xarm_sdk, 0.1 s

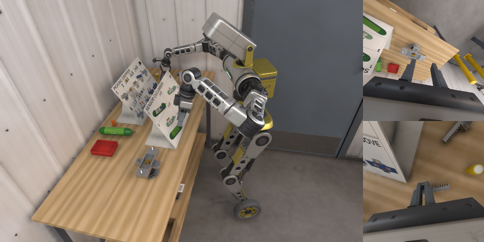R 469 -539 898, 34 5 -94, 13 -99 0, 7. L 426 332 1183, 31 9 -95, 10 99 13, 39. Base. Camera 487 1186 1883, -6 -77 -63, -99 14 -7
right.set_servo_cartesian([468.5, -539.5, 898.0, -180.0, -20.1, 7.4])
right.set_gripper_position(57)
left.set_servo_cartesian([425.9, 331.5, 1182.6, 172.2, 17.3, 171.8])
left.set_gripper_position(300)
base.move(0.0, 0.0, 0.0)

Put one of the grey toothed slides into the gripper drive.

right.set_servo_cartesian([469.4, -539.5, 945.0, -180.5, -19.6, 2.2])
right.set_gripper_position(3)
left.set_servo_cartesian([425.8, 331.8, 1182.5, 172.2, 17.3, 171.8])
